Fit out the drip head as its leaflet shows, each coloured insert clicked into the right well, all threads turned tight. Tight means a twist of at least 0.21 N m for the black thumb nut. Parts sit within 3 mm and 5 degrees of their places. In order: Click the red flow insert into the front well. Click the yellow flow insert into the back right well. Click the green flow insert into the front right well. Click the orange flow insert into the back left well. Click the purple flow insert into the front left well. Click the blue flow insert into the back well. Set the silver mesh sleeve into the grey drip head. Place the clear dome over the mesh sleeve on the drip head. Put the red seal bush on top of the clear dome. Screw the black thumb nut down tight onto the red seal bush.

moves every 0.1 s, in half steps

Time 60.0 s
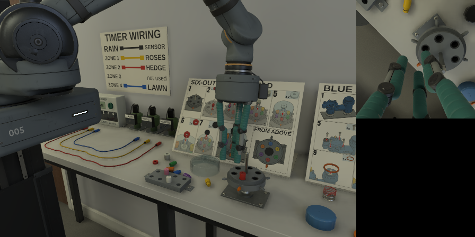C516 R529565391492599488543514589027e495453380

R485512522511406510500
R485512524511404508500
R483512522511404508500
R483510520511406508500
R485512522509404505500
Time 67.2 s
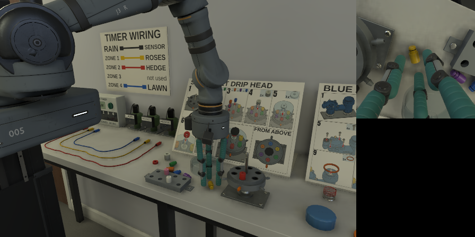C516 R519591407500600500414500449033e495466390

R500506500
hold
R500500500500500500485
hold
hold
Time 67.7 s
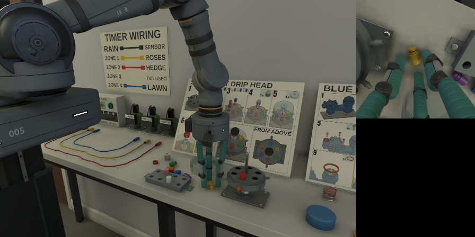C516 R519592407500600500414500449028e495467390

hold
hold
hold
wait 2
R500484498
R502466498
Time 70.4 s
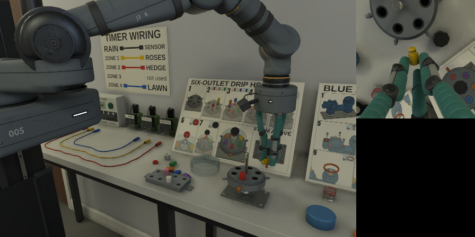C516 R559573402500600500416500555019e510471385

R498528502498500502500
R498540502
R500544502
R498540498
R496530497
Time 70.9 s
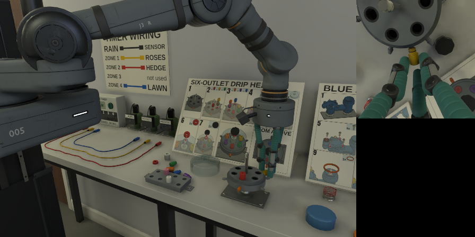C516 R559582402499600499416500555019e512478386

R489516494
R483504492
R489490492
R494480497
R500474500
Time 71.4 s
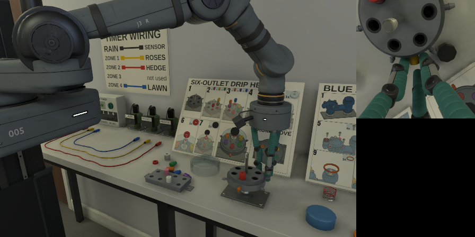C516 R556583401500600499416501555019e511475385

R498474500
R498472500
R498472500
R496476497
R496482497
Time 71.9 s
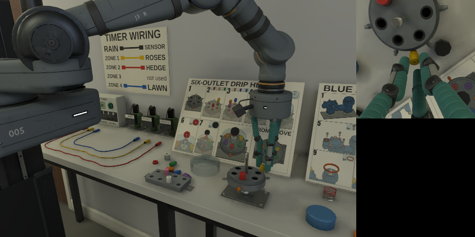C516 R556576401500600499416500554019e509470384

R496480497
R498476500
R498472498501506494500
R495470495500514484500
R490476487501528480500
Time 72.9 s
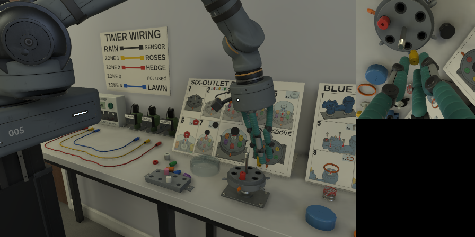C516 R551568395523597499449513585019e496456377

R495498495505518495500
R498500498
hold
hold
R499506492
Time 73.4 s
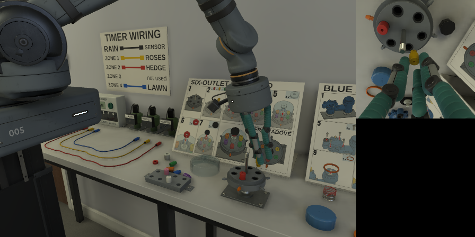C516 R550567394525597499456512589019e494455376

R496512485498500500500
R496516487
R499514496
R502512500
R502512500
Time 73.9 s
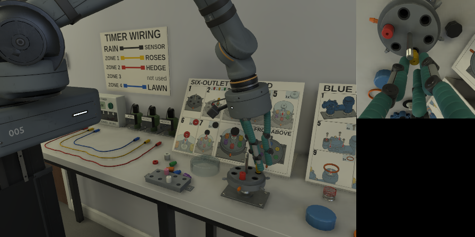C516 R550571392525597498456513589019e495457376

R500512500
R498510500
R500506498
hold
hold
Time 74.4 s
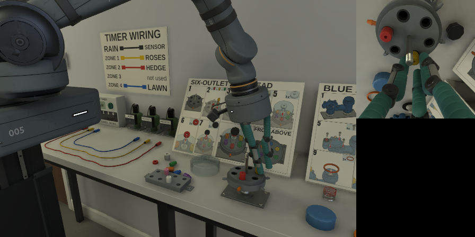C516 R550573392525597498456513589019e496458376

R500500500500500500491
R500500500500500500491
R500500500500500500491
hold
hold
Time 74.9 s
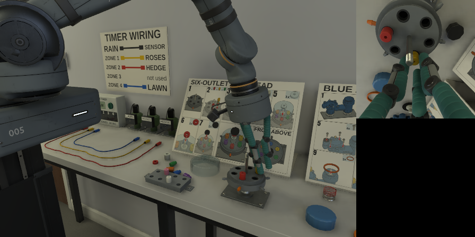C516 R550573392525597498456513589018e496458376

hold
R500502498
R500510498
R500518500
R500524500
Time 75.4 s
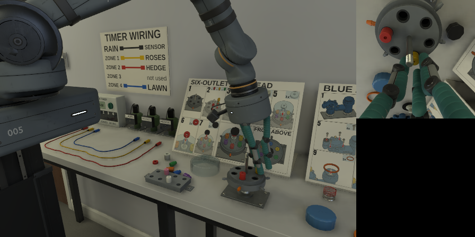C516 R550574392526597499456513589018e496459376

R500528498
R500528498
hold
hold
hold
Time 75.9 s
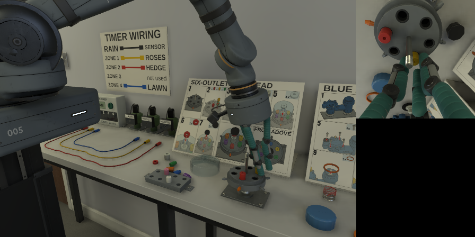C516 R550574392526596499456513589017e496460376

R498510498
R500498498498500500500
R500496498
hold
hold
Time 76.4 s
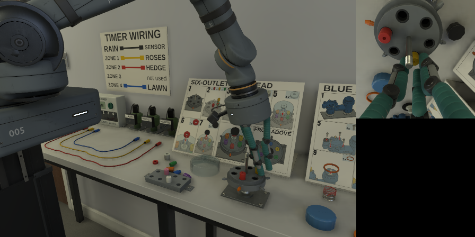C516 R550574392526596498456514589017e496459376

R500498498498500500510
R500498498498500500506
R500500498
hold
hold
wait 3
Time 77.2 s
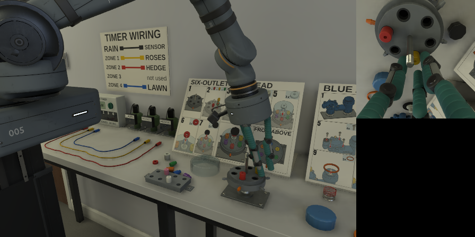C516 R551574392526596497456514589023e496459376

R500480500
R502460498498500500500
R500442498498502500500
R496434503500506500515
R480442515506520503500
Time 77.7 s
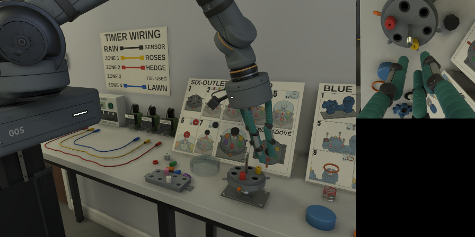C516 R550562392527596497458515590024e492452375

R462462525509538505500
R449482538513554506500
R439496546515566506500
R433502548515570506500
R433500550515570506500
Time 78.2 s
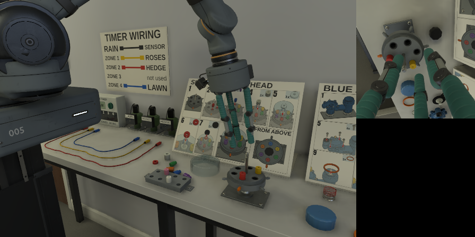C516 R536557402521598497508501600038e484446380

R433500548515572508500
R433500550513572508500
R433502550513572508500
R431500549511572508500
R433500548509572509500
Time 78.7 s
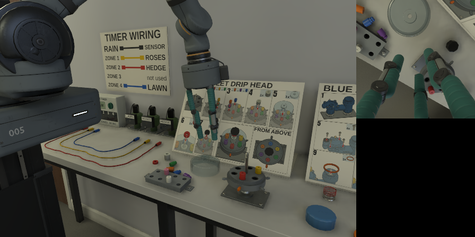C516 R517557416512599498569493572038e477445386

R433500548509572509500
R435502548509572507500
R433500548507572507500
R433500548505572509500
R435502548505572509500
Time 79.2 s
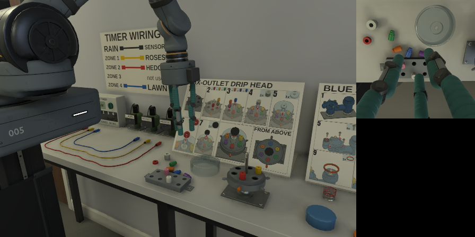C516 R499557429504600500599496512038e471444393

R442514543503564508500
R453526532501550506500
R473540521501530504500
R489554509502514502500
R498558502
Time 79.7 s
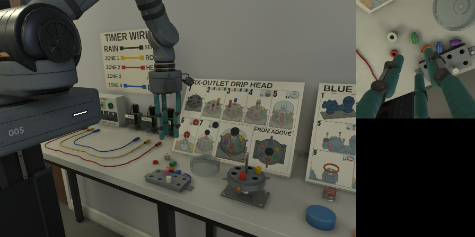C516 R488566437500600500596501473038e469450401

R500556498
R500554498
R500552500
R500546500
R500540500
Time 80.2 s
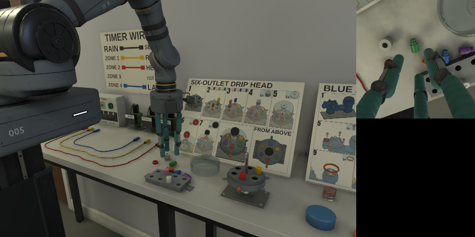C516 R489581436499600500596501472038e472459406

R500522500
hold
hold
hold
R500516502
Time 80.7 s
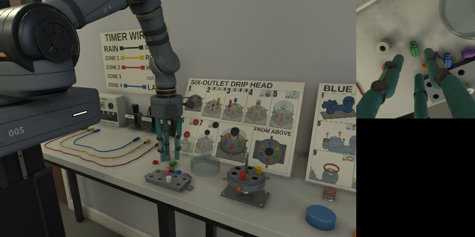C516 R489584436499600501596501472038e473461407

R498532502498500498500
R498538502
R500532502
R500518500
R500506498
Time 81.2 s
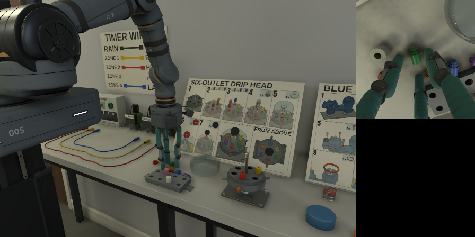C516 R488591437500600500596500472038e473467410

hold
R500500500500500500479
hold
hold
hold
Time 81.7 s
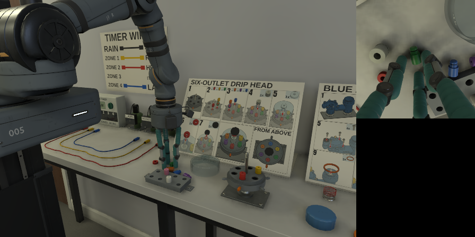C516 R488592437500600500596500472024e473468410

hold
hold
hold
hold
R500482500
R502462500
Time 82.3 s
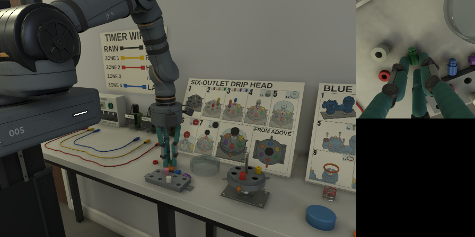C516 R488590437500600500596500472019e473466410

R502446500
R502436498500498500500
R509430495500494500500
R519430490500488500500
R541446479498474500500
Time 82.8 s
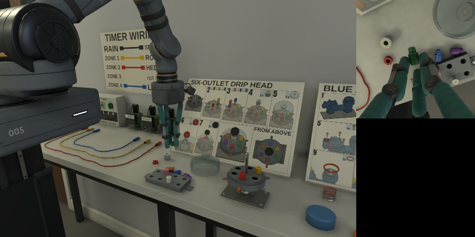C516 R492571435501600501598499479019e471454403

R563466470498460502500
R577484464500452502500
R584496461500448500500
R584502457500446500500
R584500459500446500500
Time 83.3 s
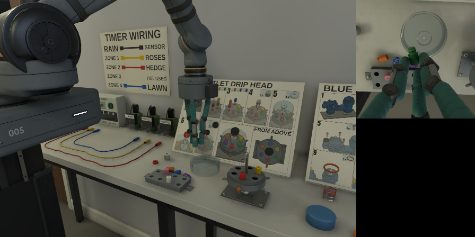C516 R511568426500600500598500521019e482453395

R584500459500446498500
R584502461500446498500
R584500459500446500500
R584500459498446500500
R582502459500446498500
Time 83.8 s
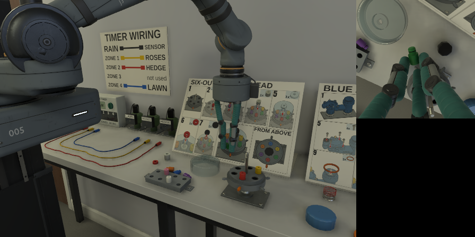C516 R536568413499600500572500569019e495458389

R581502456500446498500
R574500445500446498500
R565500434500446498500
R553500424500448498500
R539500416500452498500
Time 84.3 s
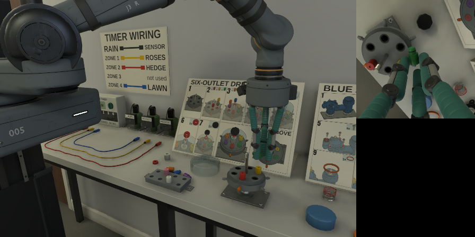C516 R553568396500600500531500595019e505464380

R530506415500456500500
R524514423500460500500
R515522448500474498500
R507524475500486498500
R501518492
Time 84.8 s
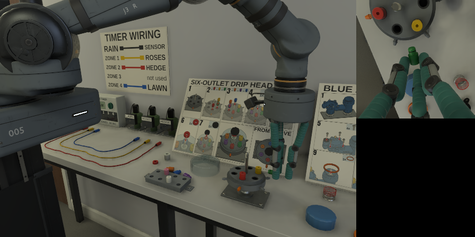C516 R558572381500600501505499600019e509468370

R502506498
hold
hold
R498512500498500502500
R498528502
R498542502e506532501
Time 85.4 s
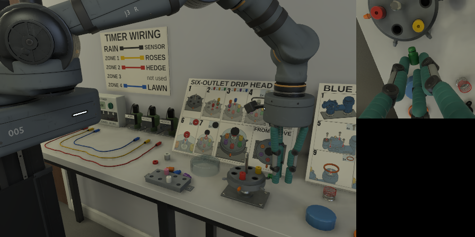C516 R558576381499600500505500600019e510471370

R500544502
R498538500
R497530504
R489518507
R483504510
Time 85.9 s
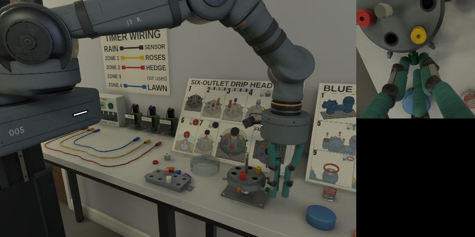C516 R557585382499600500505501600019e511477371

R489488507
R496480503
R500476500
R498474502
R498470502
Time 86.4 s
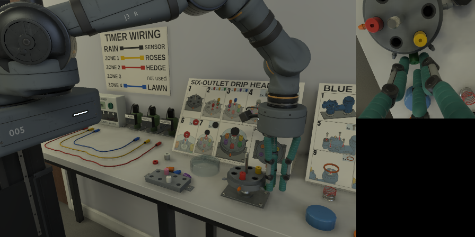C516 R555580383500600500505500600019e509473371

R498472502
R498476502
R496482501
R496480501
R498476502
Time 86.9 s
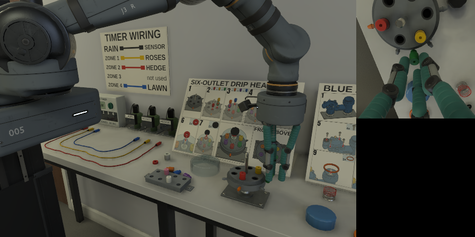C516 R554574383500600500505500600019e507468371

R498470502492506497500
R494470501485514492500
R483480504483528490500
R477490503483540488500
R475496503486546486500
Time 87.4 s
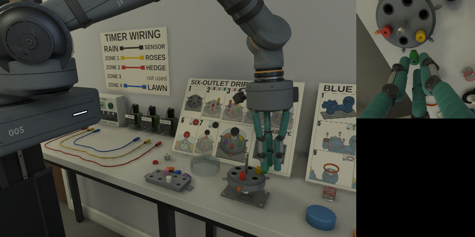C516 R552568384505599490521509597019e502461376

R478496501488546484500
R480498501490540487500
R484498502491530489500
R492500501495516493500
R498500500
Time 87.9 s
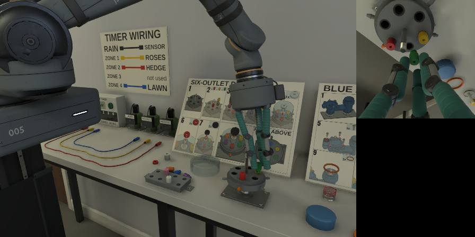C516 R546567384512597477555513583019e497459380

hold
hold
R492506501498500500500
R486512500496500499500
R488514498
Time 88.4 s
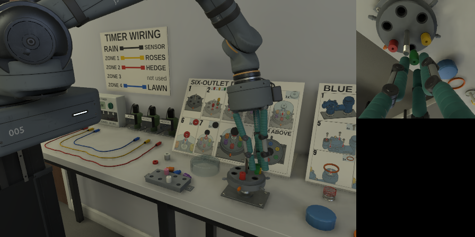C516 R545568384512596476555514582019e497460381

R496514499
R500514500
R500514500
R500512500
R500510500
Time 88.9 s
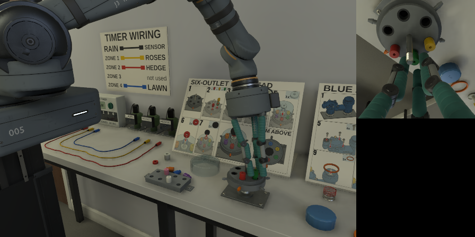C516 R545572384512596475555515582019e497462382

hold
hold
hold
R500500500500500498491
R500500500500500498491
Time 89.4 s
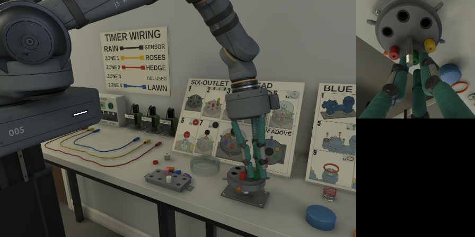C516 R545573384512596475555514582019e497462382

R500500500500500500491
hold
hold
hold
R498506500
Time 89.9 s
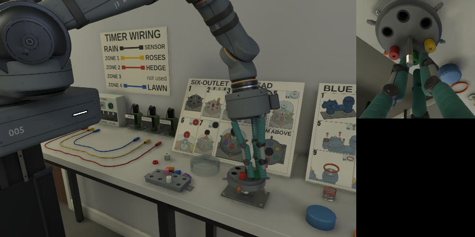C516 R545573384512596475555514582018e497462382

R498514500
R500520500
R500526500
R500528500
hold
hold
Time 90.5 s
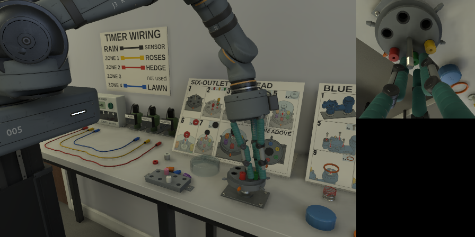C516 R545574384513596475555514582017e498463382

R500512500
R500500500
R500496500500500500500
hold
hold
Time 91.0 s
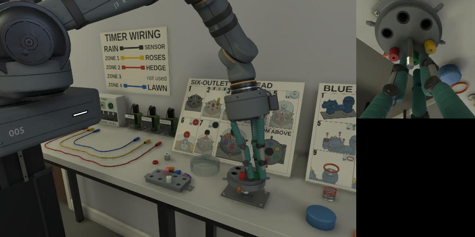C516 R545574384513596475555514582018e497463382

R500498500500500500510
R500500500500500500506
hold
hold
hold
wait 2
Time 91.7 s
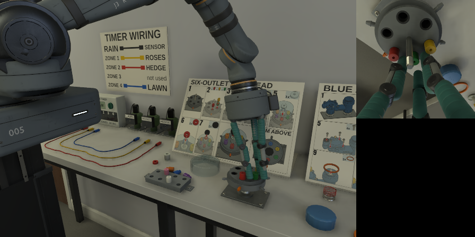C516 R545574384513596475555514582024e497463382

R500482500
R500460500
R500442502
R496434503500498502511
R480444517501492504500
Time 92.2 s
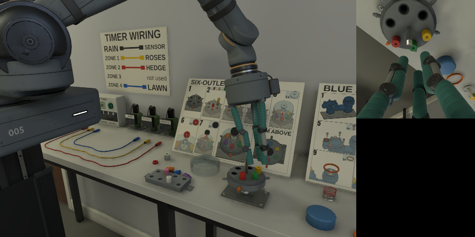C516 R544564384513596476555513583024e494455380

R463460533503484508500
R443478551505474511500
R429492563504468513500
R423500564506466513500
R423502566508464513500
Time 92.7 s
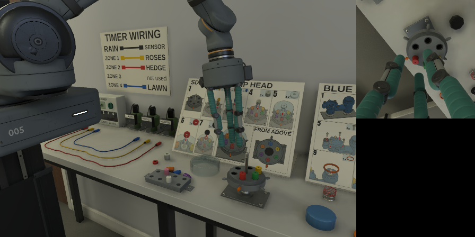C516 R528556398509598483531514594035e485447384

R423502566508464513500
R423500566509466511500
R422502568509464511500e465496518
R422500568509464511500e467498520
R425500567511466510500e471494522
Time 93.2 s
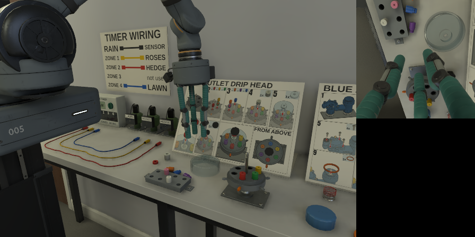C516 R509557415505600491500509600035e475444390

R426504567511466510500
R441520553509472507500
R457536537507480505500
R478548517504490503500
R493554505
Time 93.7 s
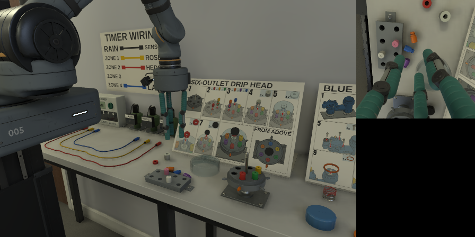C516 R493563429500600499474501596035e471447397

R500554500
R500552500
R500554500
R500552500
R500546500
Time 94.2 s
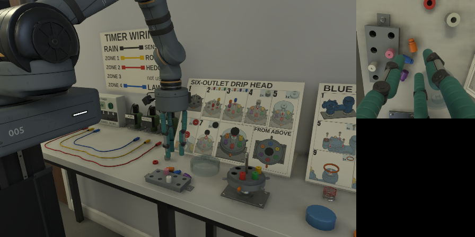C516 R493578429500600499474501597035e475456402

R500536500
R500522500
hold
hold
hold
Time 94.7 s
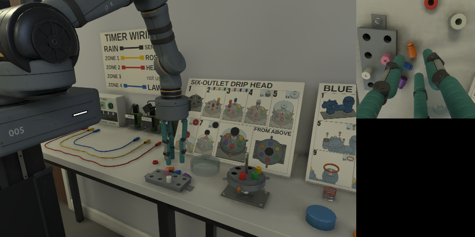C516 R493583430500600500474500596035e476460404

R500516498500498500500
R500532498
R500538498
R502532500502498500500
R500518500
